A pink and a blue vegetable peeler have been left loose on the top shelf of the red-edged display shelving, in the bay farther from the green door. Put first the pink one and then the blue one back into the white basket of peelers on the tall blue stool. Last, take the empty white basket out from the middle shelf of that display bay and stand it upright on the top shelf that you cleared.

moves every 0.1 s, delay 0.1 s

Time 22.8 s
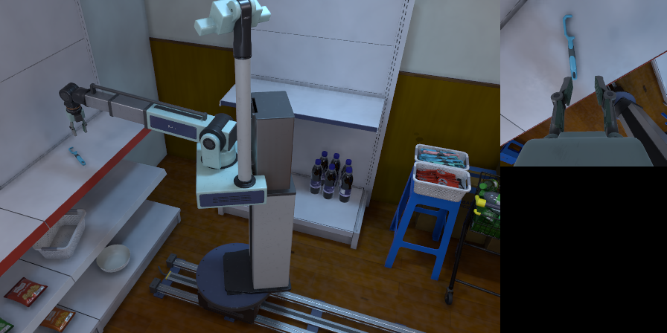C537 R290773684489598514579500561039e319720668

R493515501500499500540
R487527502500499500540
R482536503500499500540
R478546504500498500500
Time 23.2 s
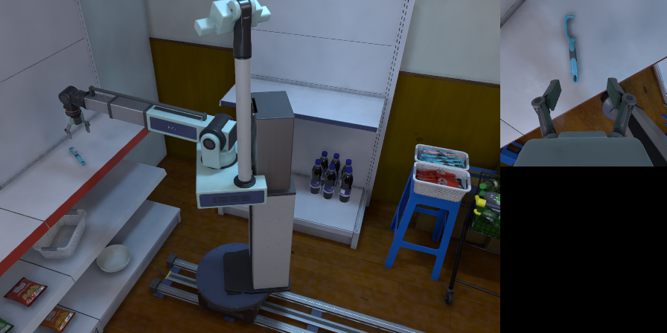C537 R287779685489598514579500562079e317723668

R476552505
R478555505500498500500
R481553504
R487547502
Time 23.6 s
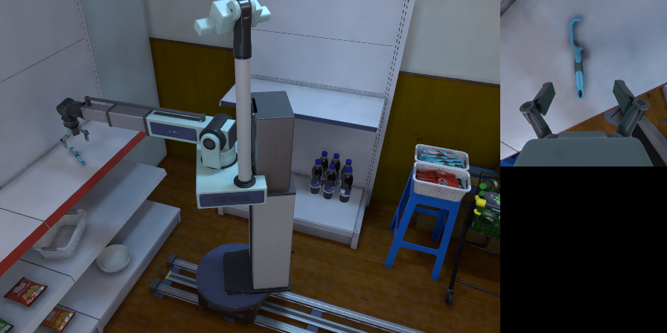C537 R281794686489598514578499563096e310737670

R492538501
R496529501
R499521501
R500513500
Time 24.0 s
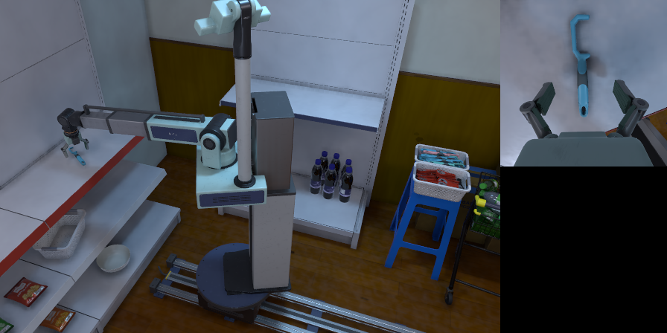C537 R277808687489598514577499563096e307749670

R500507500
hold
hold
hold
R500500500500499500460
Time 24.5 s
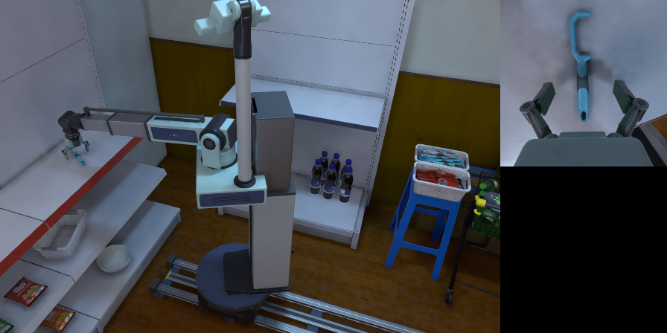C537 R277811687489598514577499563096e307752670

R500500500500499500460
R500500500500500500460
R500500500500500500460
R500500500500500500460
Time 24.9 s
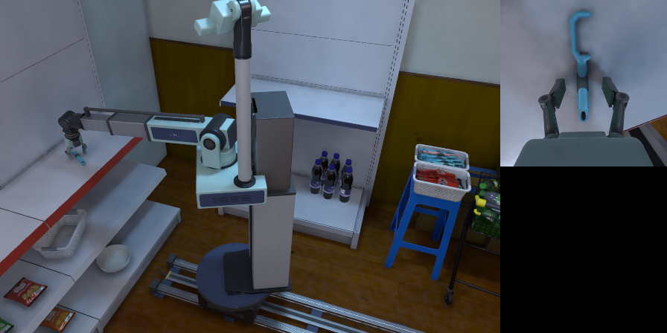C537 R277811687489598514577499564056e307752670

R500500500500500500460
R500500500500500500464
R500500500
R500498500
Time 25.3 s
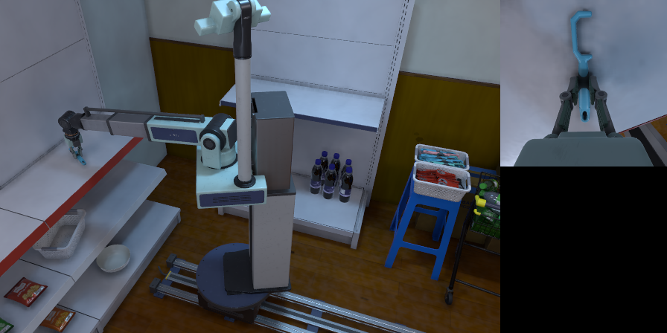C537 R277811687489598514577499564017e307752670

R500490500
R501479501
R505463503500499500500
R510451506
